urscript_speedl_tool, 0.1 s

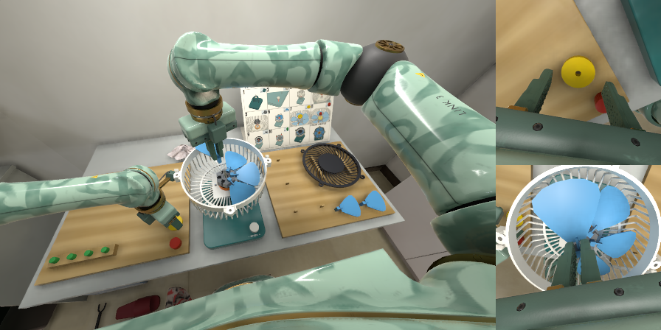R -81 324 287, 1 100 -1, 81 0 59, 8. L -246 523 184, 0 100 0, 82 0 -57, 66. Base. Camera 1366, 0 79 61, 100 0 0

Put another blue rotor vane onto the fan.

speedl(in_tool([0.003, 0.004, 0.051, -0.02, 0.02, -0.10]), a=5) # right
rq_move(255) # right
speedl(in_tool([0.000, 0.000, 0.000, 0.00, 0.00, 0.00]), a=5) # left
rq_move(102) # left
set_base([0.000, 0.000, 0.00])
